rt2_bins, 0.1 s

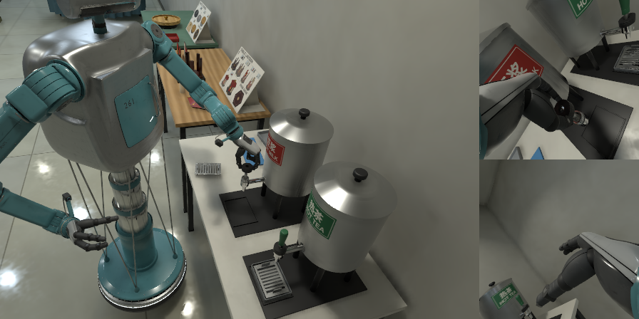R 220 -357 286, 90 41 13, 35 -88 32, 96, tips 15 -12 123, 21 106 124, 4 106 125. L 503 97 265, 1 0 -100, -98 -20 -1, 23, tips 16 -19 124, 15 -69 125, 7 -45 63. Base. Camera 705 -801 1036, -20 75 -63, 95 31 8

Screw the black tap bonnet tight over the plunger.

0 128 128 128 128 128 128 0 128 128 128 128 128 128 128 128 128 127 127 125 128 128 128 234 128 128 128 128 128 128 128 128 128 128 128 128
